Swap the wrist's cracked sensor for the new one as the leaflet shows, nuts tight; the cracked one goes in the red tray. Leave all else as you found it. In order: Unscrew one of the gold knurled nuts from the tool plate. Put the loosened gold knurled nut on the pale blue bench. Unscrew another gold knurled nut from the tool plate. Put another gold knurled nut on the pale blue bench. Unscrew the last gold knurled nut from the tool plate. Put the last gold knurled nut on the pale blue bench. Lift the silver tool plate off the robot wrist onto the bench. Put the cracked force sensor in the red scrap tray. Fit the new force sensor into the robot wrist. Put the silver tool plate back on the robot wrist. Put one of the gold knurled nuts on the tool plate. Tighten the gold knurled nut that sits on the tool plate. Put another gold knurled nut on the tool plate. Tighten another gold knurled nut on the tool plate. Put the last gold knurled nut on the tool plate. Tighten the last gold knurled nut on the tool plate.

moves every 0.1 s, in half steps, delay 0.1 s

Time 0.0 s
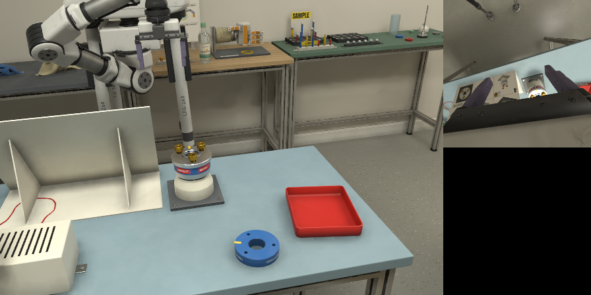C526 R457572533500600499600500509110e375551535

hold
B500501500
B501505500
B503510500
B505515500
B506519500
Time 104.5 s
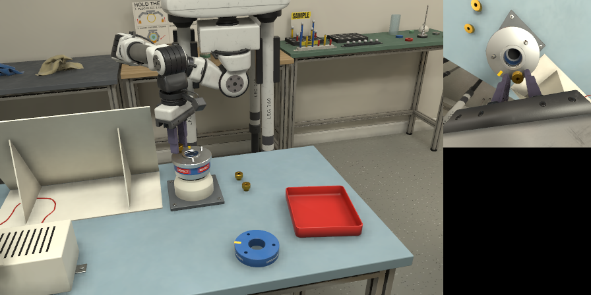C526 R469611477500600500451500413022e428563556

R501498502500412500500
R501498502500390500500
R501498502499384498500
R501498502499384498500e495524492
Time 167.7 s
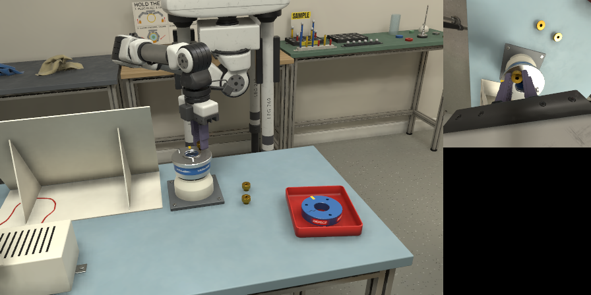C526 R483611480500600500542500409021e429563551

R502500499501614502500e501500497
R502500499501614502500e503492501
R502500499501614502500e501500497
R502500499501614502500e501500497
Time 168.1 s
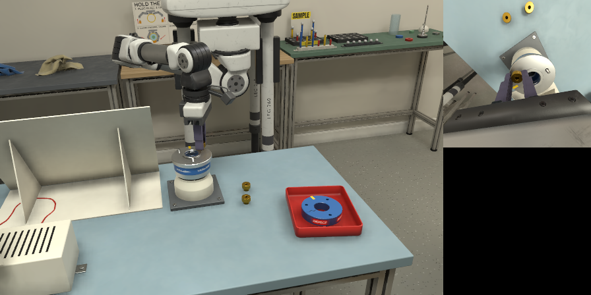C526 R483611480500600500452500412021e429562551

R502500499501614502500e500506496
R502500499500614500500e502498499
R501500497500614500500e502498499
R501500497501614502500e500504496
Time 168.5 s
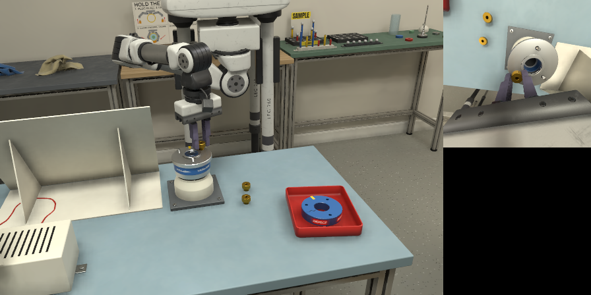C526 R483611480500600500406500466021e429563551

R501500497501616502500e501502497
R501500497499616503500e501500497
R501500497499614503500e502496499
R501500497499614503500e500504496
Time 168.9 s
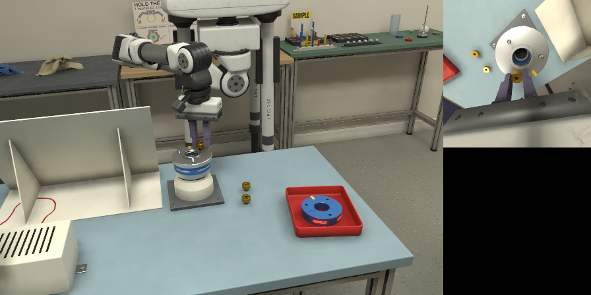C526 R484611480500600500412500548021e429563551

R499500498499614503500e503494501
R499500498501614502500e501500497
R499500498501614502500e503492501
R499500498501614502500e501500497
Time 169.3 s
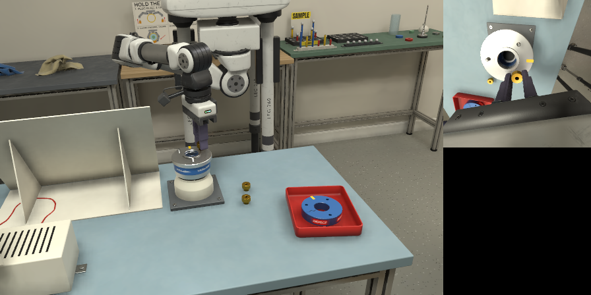C526 R484611480501600500476500597021e429563551

R499500498501616502500e506488501
R499500498501608502510
R499500498501568502500
R500500500501516502500
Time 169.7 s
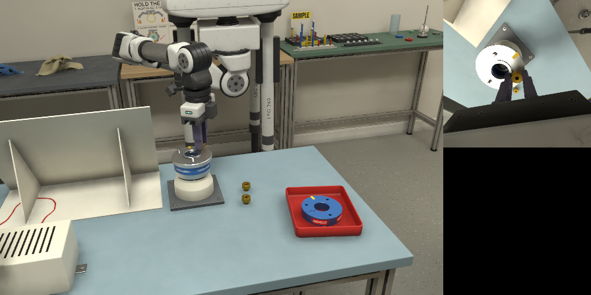C526 R484611480500600499551500586021e431559552

R500500500501458502500
R500500500500412500500e486544483
R500500500502390499500
R500500500502386499500
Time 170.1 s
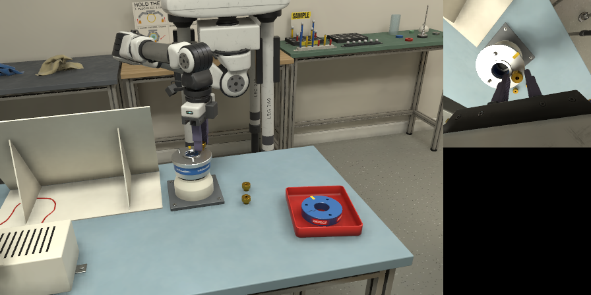C526 R484611480500600500516500599031e429566549

R500500500500386500500
R500500500499386498500e495524492
R500502500500386500500e498510497
R500500500500386500500e500500500
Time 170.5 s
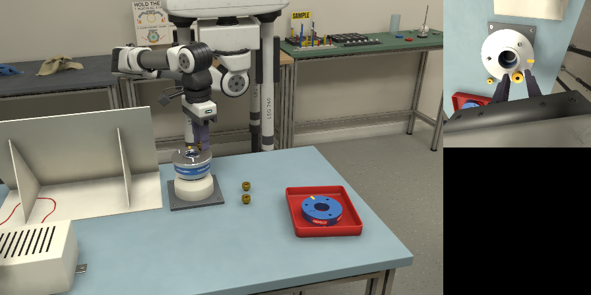C526 R484611480500600500437500578031e427571547

R500500500500386500500e500500500
R498500501499386498500e500494504
R500500500499386498500e499500503
R500500500500386500500e498510497
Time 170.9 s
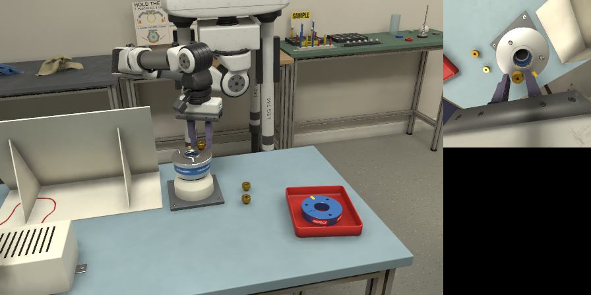C526 R484611480500600500400500496031e427571548

R500500500500386500500e501502497
R500500500502386499500e500498500
R500500500502386499500e499496503
R500500500499384498500e500502500
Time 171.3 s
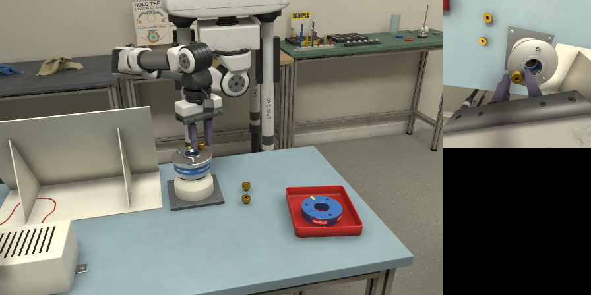C526 R484611480500600500428500430031e428571547

R500500500499386498500e499498503
R500500500499386498500e500502500
R500500500500386500500e501496502
R500500500500386500500
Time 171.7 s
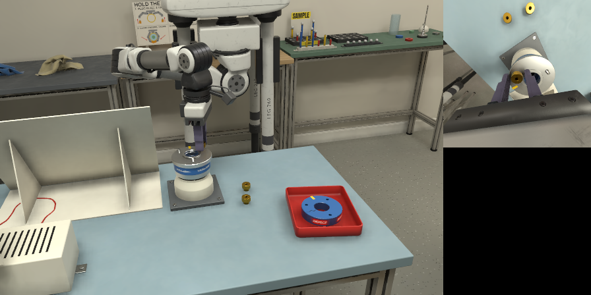C526 R484611480500600500514500401031e427571547

R500500500500386500500e500498500
R500500500502386499500e501500497
R498500501500386500500e502490503
R500500500499386498500e500502500
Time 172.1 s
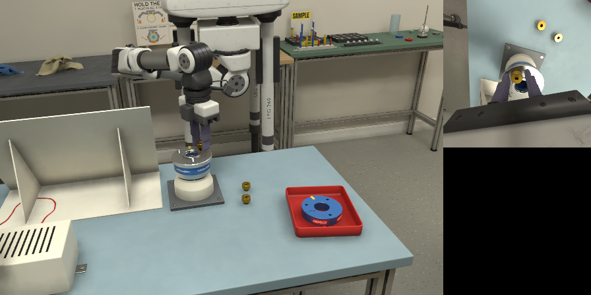C526 R484611480500600500576500435031e427571547

R500500500500386500500e501494502
R502500499502392499478e501502497
R500500500500432500500
R500500500500476500500
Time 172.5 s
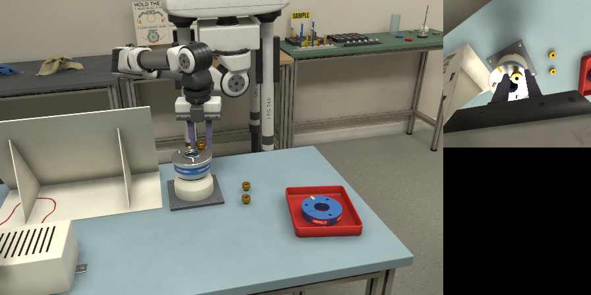C526 R484611480500600500600500508029e427572547

hold
hold
hold
hold
R500500500500546500500
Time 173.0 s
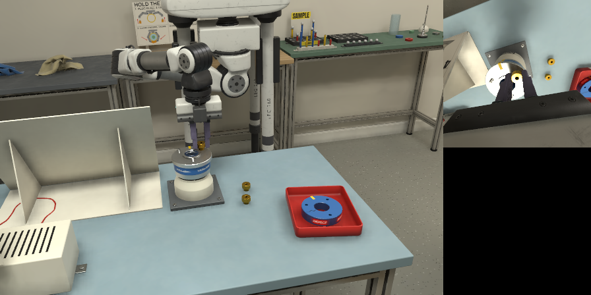C526 R484611480500600500599500512020e427572547

R500500500500592500500
R500500500500612500500
R501500502500612500500
R501500502501614502500e507474507
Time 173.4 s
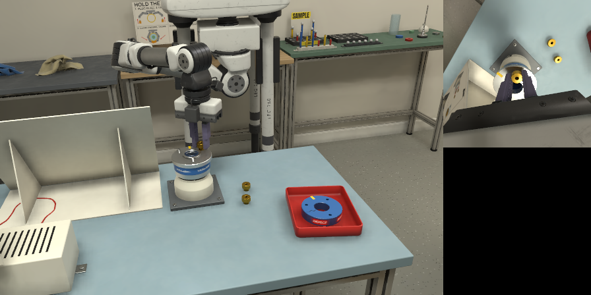C526 R483611480500600500582500442020e429565550

R501500502501614502500
R502500499501614502500e502496499
R502500499501614502500e500504496
R502500499500614500500e498508497
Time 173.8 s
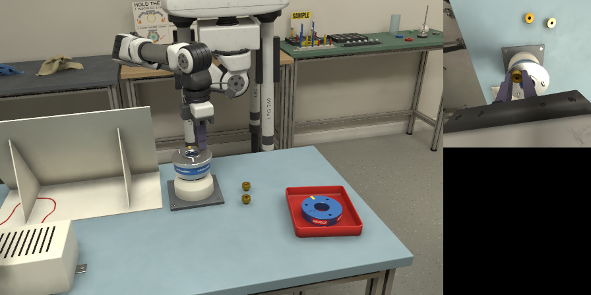C526 R483611480500600500512500401020e429563551

R502500499500614500500e502496499
R502500499501614502500e501500497
R502500499501614502500e503496498
R502500499501614502500e501500497
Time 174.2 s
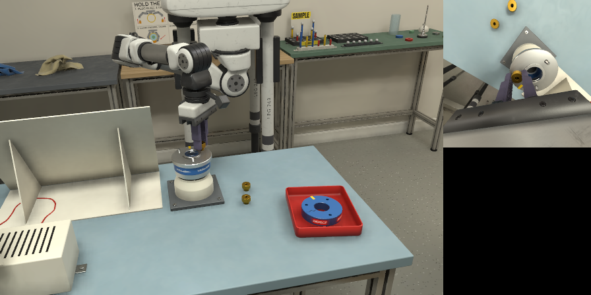C526 R483611480500600500435500424020e429563551

R502500499500614500500e500506496
R501500497500614500500e501502497
R501500497500614500500e502500499
R501500497499614503500e502496499
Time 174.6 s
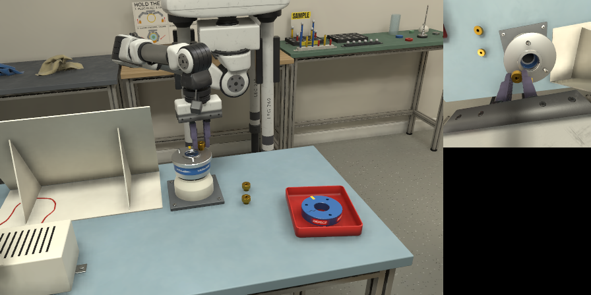C526 R484612480500600500400500497020e429563551

R501500497501614502500e498508494
R501500497501616502500e502496499
R501500497499616503500e501502497
R499500498499614503500e503494501
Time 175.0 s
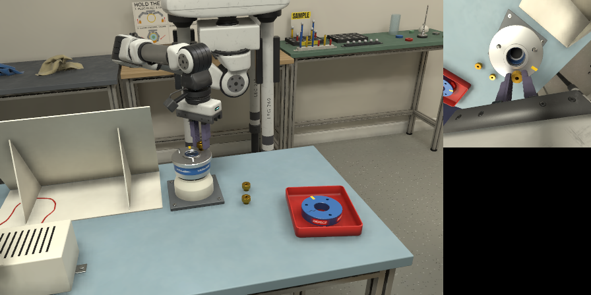C526 R484612480500600500431500573020e429563551

R499500498501614502500e501500497
R499500498501614502500e502498499
R499500498501614502500e500504496
R499500498501614502500
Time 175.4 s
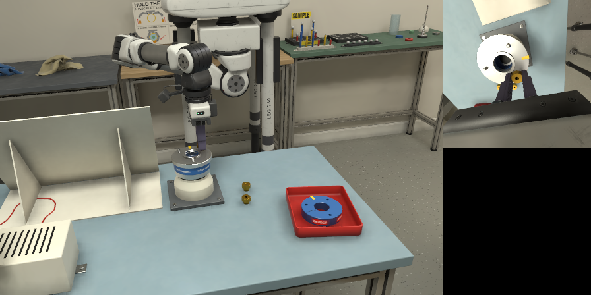C526 R484612480501600500507500600020e429563551

R499500498501606502511e511468510
R499500498501568502500
R497500499501518502500
R498500501501458502500
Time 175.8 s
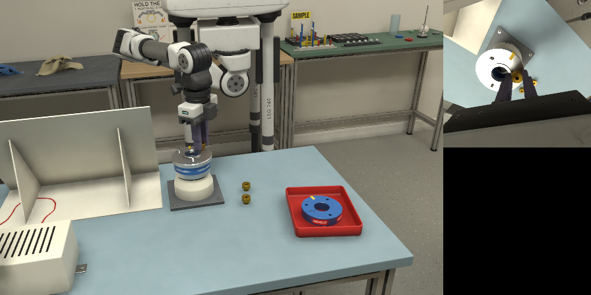C526 R484612480500600500553500585031e431559552

R501498502500412500500
R502500499500390500500
R500500500500386500500e489550479
R500500500500386500500
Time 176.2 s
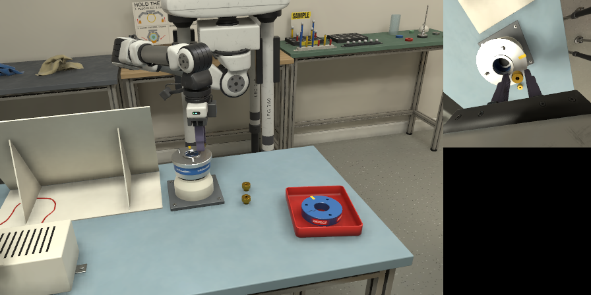C526 R484611480500600500484500599031e428567549

R500500500500386500500e495526489
R500502500500386500500e500506496
R500500500500386500500
R500500500500386500500e499504498
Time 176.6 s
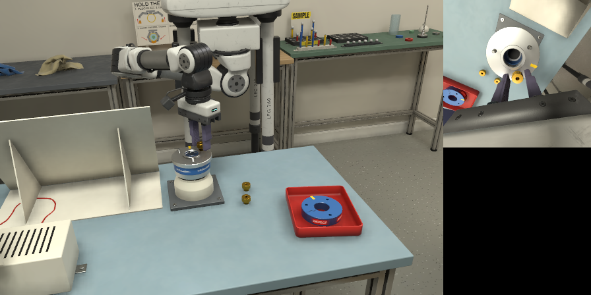C526 R484611480500600500411500546031e427572547

R500500500502386499500e500498500
R500500500500386500500e500492504
R500500500499386498500e500502500
R500500500499386498500e500494504
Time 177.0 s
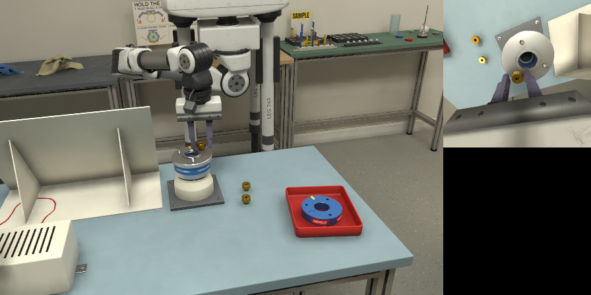C526 R484612480500600500403500475031e427571547

R500500500502386499500e500500500
R500500500500386500500e501496502
R500500500499386498500
R500500500500386500500e500498500
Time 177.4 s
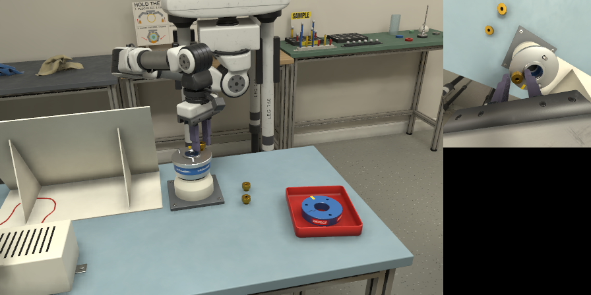C526 R484611480500600500453500412031e427572547

R500500500500384500500e501502497
R500500500500386500500e501494502
R500500500502386499500e499504498
R500500500502386499500e500490504
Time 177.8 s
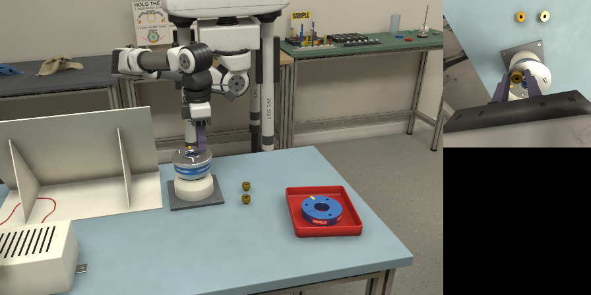C526 R484611480500600500534500406031e427572547

R500500500501386497500e500502500
R500500500499386498500e499496506
R500500500500386500500e499504498
R500500500500386500500e501500497
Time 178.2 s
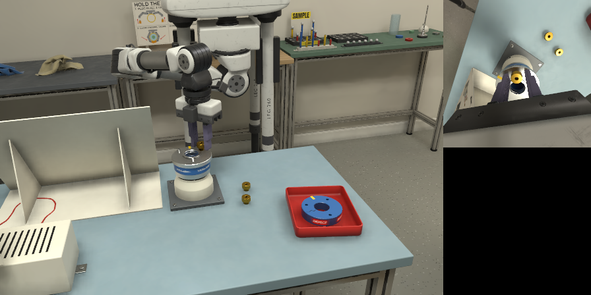C526 R483611480500600500593500462031e427571547

R500500500500392500478e500500500
R500500500500432500500
hold
hold
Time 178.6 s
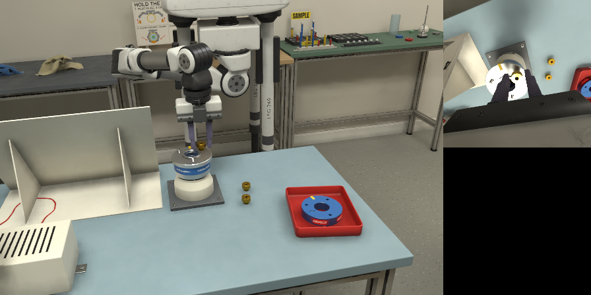C526 R484612480500600500599500512022e427572547

R500500500
hold
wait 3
R500500500500546500500
R500500500500592500500
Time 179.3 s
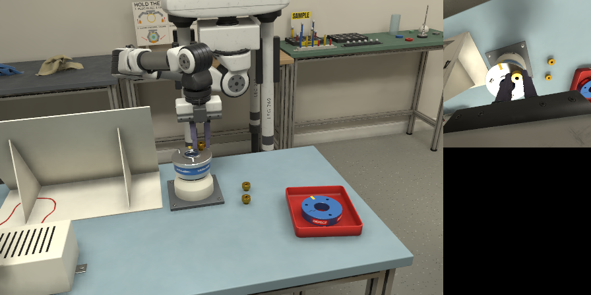C526 R483612480500600500600500500021e428571547

R500500500500612500500e510452520
R500500500500612500500
R500500500500614500500e505480508
R500500500501614502500e501496502
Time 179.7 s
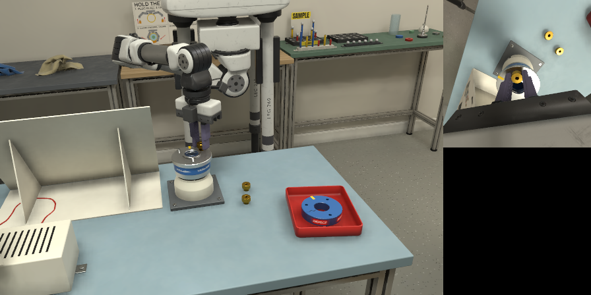C526 R483612480500600500568500427021e429563551

R502500499501614502500e500504496
R502500499501614502500e502496499
R502500499501614502500e501500497
R502500499501614502500e500506496
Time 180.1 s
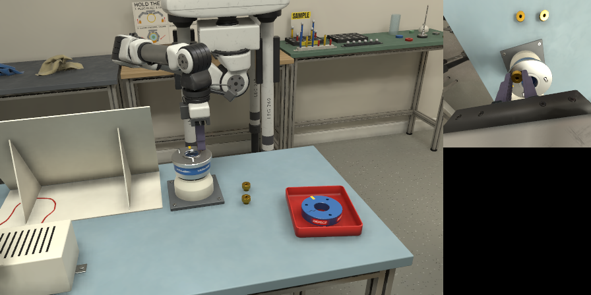C526 R483612480500600500492500400021e429563551

R502500499501614502500e501500497
R502500499501614502500e501498497
R502500499500614500500e503494501
R502500499500614500500e502498499
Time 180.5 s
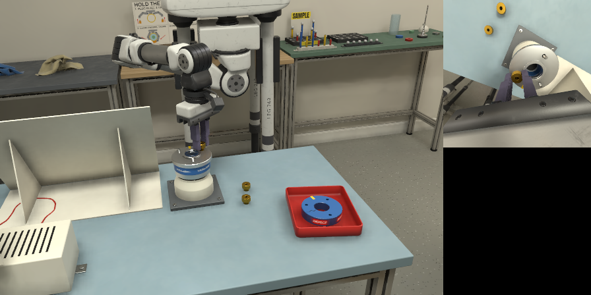C526 R483612480500600500421500439021e429563551

R501500497500616500500e502498499
R501500497501614502500e498508494
R501500497501614502500e502496499
R501500497499614503500e501500497
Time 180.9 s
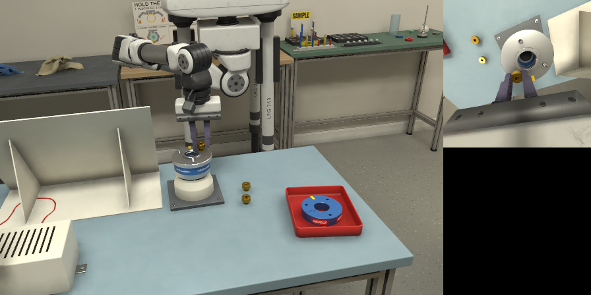C526 R484612480500600501402500518021e429563551

R501500497499616503500e504490502
R501500497499614503500e502500499
R499500498499614503500e502500499
R499500498501614502500e498506497
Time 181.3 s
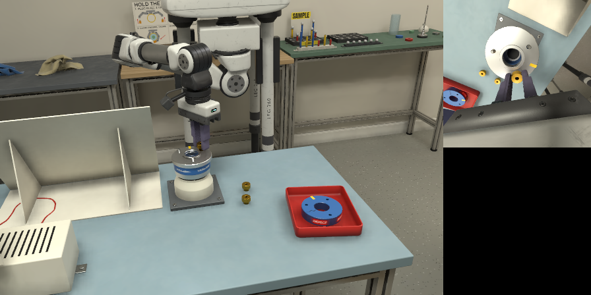C526 R484612480500600500447500585021e429563551

R499500498501614502500e502496499
R499500498501614502500e501498497
R499500498501616502500
R499500498501608502510e513468508
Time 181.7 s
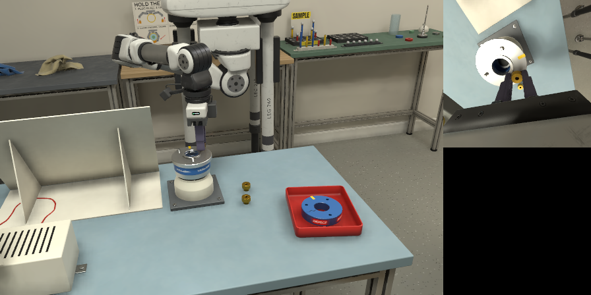C526 R484612480500600500528500596021e430561551

R499500498501568502500
R500500500501516502500
R500500500500456500500
R500500500500412500500
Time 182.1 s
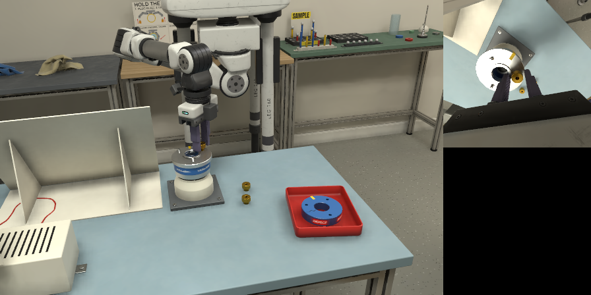C526 R484612480500600500535500594031e430560552

R500500500500392500500
R500500500500386500500
R500500500500386500500e489550479
R500500500500386500500e492540484
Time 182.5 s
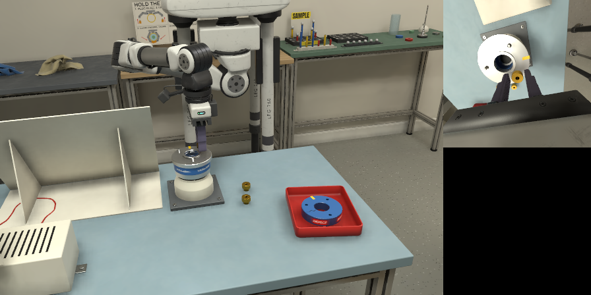C526 R484612480500600500464500593031e428569548

R500502500500386500500e498512494
R500500500500386500500e500502500
R500500500500386500500e501494502
R500500500502386499500
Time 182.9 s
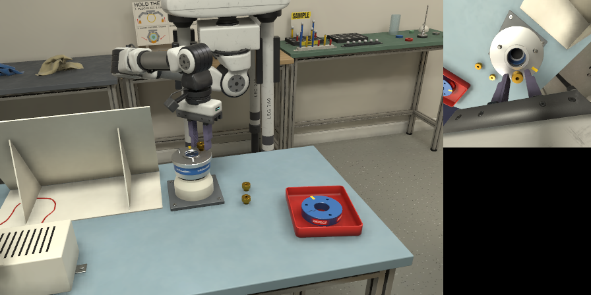C526 R484612480500600500407500537031e427571547

R500500500502386499500e500498500
R500500500499386498500e498504501
R498500501499386498500e500494504
R500500500499386498500e500502500
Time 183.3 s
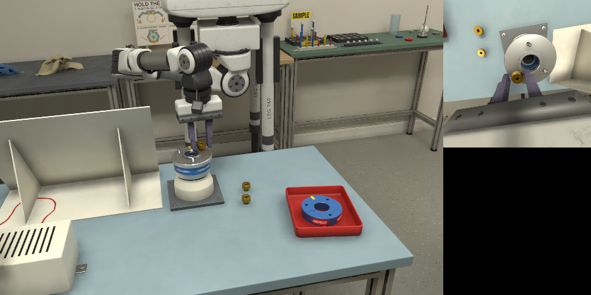C526 R484612480500600500410500456031e427572547

R500500500500386500500e503492501
R500500500500384500500e501502497
R500500500500386500500e501494502
R500500500501386497500e501504497
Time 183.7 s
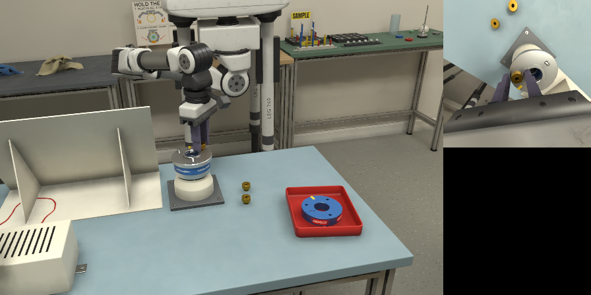C526 R484612480500600500473500404031e427571547

R500500500502386499500e498502501
R500500500499386498500e500502500
R500500500499386498500e501496502
R500500500500386500500e500500500
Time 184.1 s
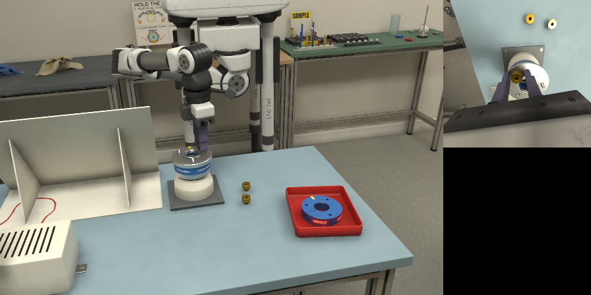C526 R484612480500600500553500415031e427571547

R500500500500386500500e502496499
R500500500500384500500e500500500
R500500500500386500500e501494502
R500500500500394500478e500500500
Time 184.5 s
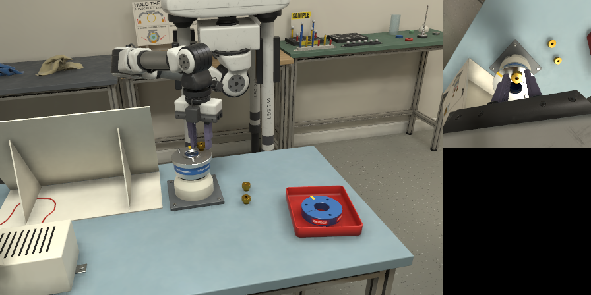C526 R484612480500600500598500482031e427571547

R500500500500432500500
hold
hold
hold
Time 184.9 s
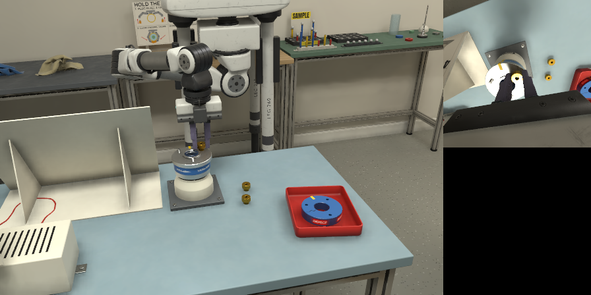C526 R483612480500600500599500512021e427572547

hold
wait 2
R500500500500544500500e504476509
R500500500500590500500
R500500500500610500500
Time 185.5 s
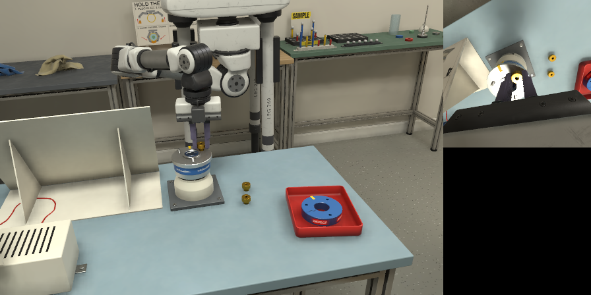C526 R483612480500600500596500471021e428568549

R500500500500610500500
R500500500500610500500e506484506
R500500500501612502500e503494501
R502500499501612502500e501500497
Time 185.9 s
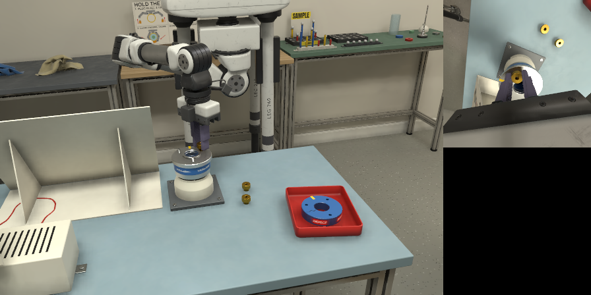C526 R483612480500600500554500416021e429563551

R502500499500612500500e502496499
R502500499500612500500e501502497
R502500499500612500500e498508497
R502500499501612502500e501502497
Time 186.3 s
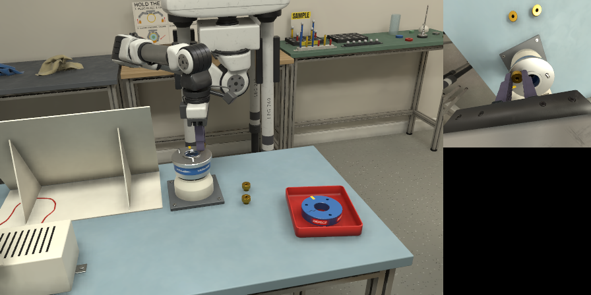C526 R483612480500600500466500406021e429564551

R502500499501612502500e501500497
R502500499500612500500e502498499
R502500499500610500500e500500500
R502500499500610500500e502498499
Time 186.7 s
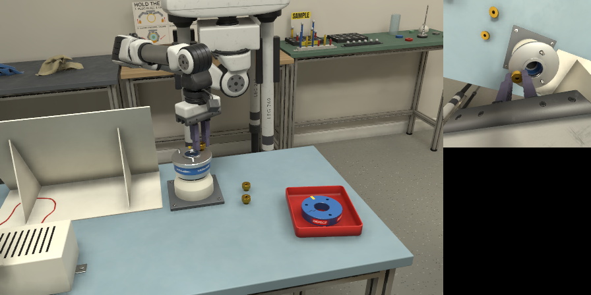C526 R483612480500600500408500460021e429563551

R501500497500612500500e501502497
R501500497501612502500e502496499
R501500497501612502500e501500497
R502500499498612501500e501498502
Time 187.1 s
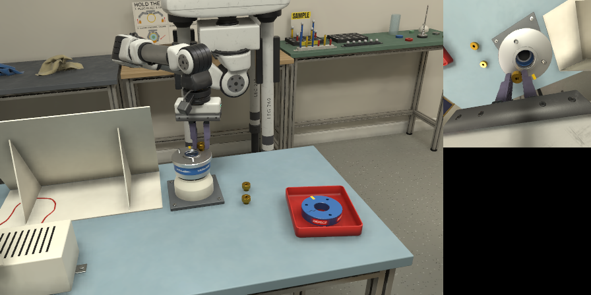C526 R484612480500600501408500539020e429563550

R502500499498614501500e499506498
R500500500501614502500e501496502
R500500500501614502500e501500497
R500500500500614500500e501496502
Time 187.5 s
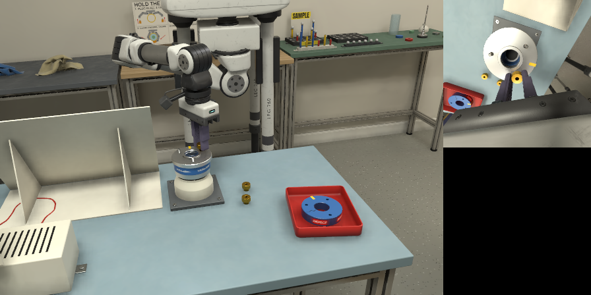C526 R484612480500600500455500590022e429563551

R502500499500614500500e499502498
R499500498501614502500e503492501
R499500498501606502500
R499500498500572500500
